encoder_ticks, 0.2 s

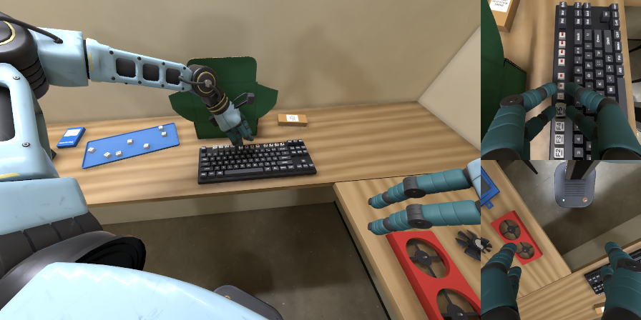R joints 118 51 -72 127 129 -108 -4, 285 -152 1255, 0 0 -100, 0 100 0, 112, tips 19 -66 131, 19 66 131, -19 66 131, -19 -66 131. L joints -48 128 35 105 -53 40 -122, 523 201 1068, 25 -42 -87, -85 -53 1, 10, tips 19 13 131, 19 -13 131, -19 -13 131, -19 14 131. Torso joints 779. Base. Camera 125 32 1475, 58 27 -77, 42 -91 0
3387,2629,1225,3497,3520,817,1999,112,19,-66,131,19,66,131,-19,66,131,-19,-66,131,1507,3509,2447,3242,1450,2504,662,10,19,13,131,19,-13,131,-19,-13,131,-19,14,131,779,0,0,2048

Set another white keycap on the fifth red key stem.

3386,2630,1225,3497,3520,818,1998,112,19,-66,131,19,66,131,-19,66,131,-19,-66,131,1497,3514,2449,3239,1450,2489,660,10,19,13,130,19,-13,131,-19,-11,130,-19,10,130,779,0,0,2048
